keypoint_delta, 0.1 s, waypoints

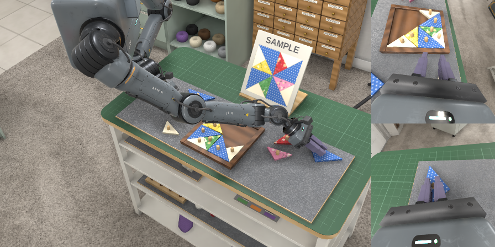R 385 1177 1012, 75 56 -37, -44 0 -90, 12. L -125 1132 1211, 54 59 -60, -75 0 -67, 30. Base. Camera 1217, -6 70 71, 100 9 0

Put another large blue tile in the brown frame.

R500502500494499488505498509 L455506522469497484479497470 B500500500
